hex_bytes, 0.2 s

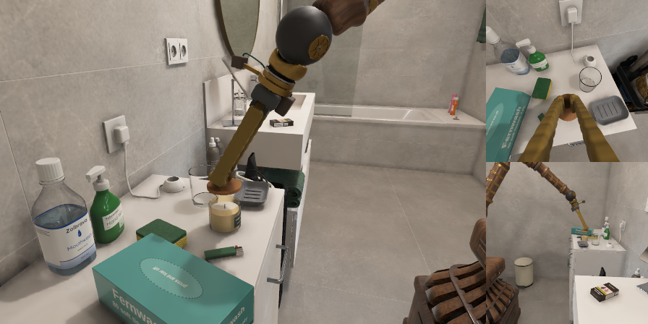R -46 267 613, -47 87 16, 32 0 95, 15. Camera 367, 0 37 93, 100 0 0

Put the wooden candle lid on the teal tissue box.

8117817D781B7FE7D2FFF
